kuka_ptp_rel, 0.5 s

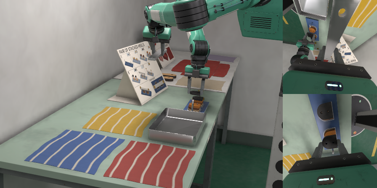R joints 82 2 -132 112 -118 56 -153, 322 21 108, 0 0 -100, -100 -10 0, 49. L joints 56 69 -71 126 -91 58 -32, 453 219 309, 8 -53 -84, 99 15 0, 30. Torso joints 842. Base. Camera -164 1933 614, 36 -90 -26, -92 -38 6

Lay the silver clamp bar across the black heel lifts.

R: PTP_REL {A1 -2.72, A2 -0.51, A3 -1.73, A4 -3.07, A5 -2.31, A6 -1.59, A7 -0.75}
R: GRIP(36.9)
L: PTP_REL {A1 -0.02, A2 0.04, A3 0.00, A4 -0.01, A5 0.03, A6 -0.03, A7 -0.06}
L: GRIP(12.2)
